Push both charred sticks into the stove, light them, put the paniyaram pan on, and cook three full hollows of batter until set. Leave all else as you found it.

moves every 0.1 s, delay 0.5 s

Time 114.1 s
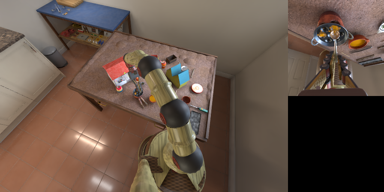C562 R493697369532570436589500545007e509590333 E504562

hold
hold
hold
hold
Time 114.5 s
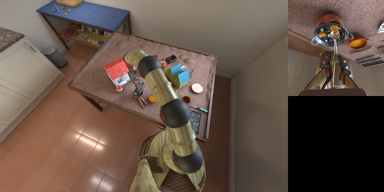C562 R493697369532571437589501545007e509590333 E504562

hold
R503489496506500502500
R506480492511500505500
R518478487514500507500
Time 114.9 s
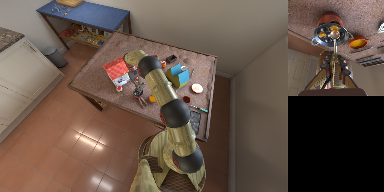C562 R493697369532571437589500545007e509590333 E504562

R533487482513500506500
R545499481510500505500
R551507480507500504500
R555512479506500503500
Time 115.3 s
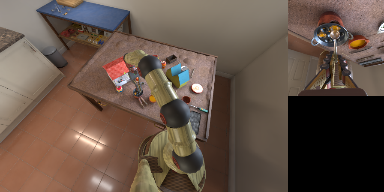C562 R494695368530574440589500545007e512582327 E504562

R553513480506500502500
R542521483505500502500
R528529488504499501500
R514529494
